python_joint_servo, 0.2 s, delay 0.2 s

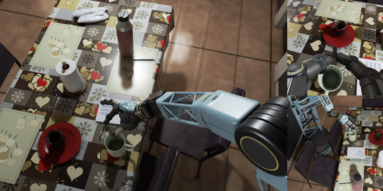R joints -9 34 -1 111 91 38 -38, 770 284 314, 37 68 -63, 86 -50 -4, 2, tips 0 -15 175, 30 96 176, 0 10 178, -30 108 170. Torso joints 586. Camera 365 343 1281, 41 -24 -88, -51 -86 0
arm.servo_j([-0.166, 0.585, -0.013, 1.932, 1.589, 0.670, -0.666])
arm.gripper.move(0.002)
arm.move_thumb(0.000, -0.015, 0.175)
arm.move_index(0.030, 0.096, 0.176)
arm.move_middle(0.000, 0.010, 0.178)
arm.move_ring(-0.030, 0.108, 0.170)
torso.move(0.586)

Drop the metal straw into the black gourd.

arm.servo_j([-0.267, 0.698, 0.001, 1.705, 1.483, 0.577, -0.462])
arm.gripper.move(0.000)
arm.move_thumb(0.000, -0.007, 0.172)
arm.move_middle(0.000, -0.002, 0.172)
arm.move_ring(-0.030, 0.109, 0.170)
